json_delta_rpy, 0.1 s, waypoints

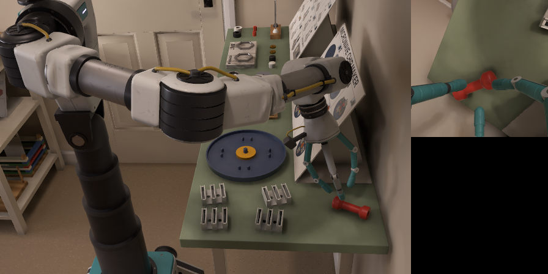R 648 -161 923, 30 -18 -94, 3 98 -18, 42, tips 0 -28 200, 23 13 199, -24 14 199. Base. Camera 477 -1017 1680, -13 81 -57, 99 9 -9

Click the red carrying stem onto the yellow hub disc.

{"arm": {"position": {"x": -0.1, "y": 1.3, "z": -35.5}, "rotation": {"roll": 0.0, "pitch": -0.1, "yaw": 0.0}, "thumb": {"thumb_x": 0.0, "thumb_y": 0.1, "thumb_z": 0.3}, "index": {"index_x": 0.3, "index_y": 0.3, "index_z": -0.1}, "middle": {"middle_x": -0.2, "middle_y": 0.3, "middle_z": -0.2}}}
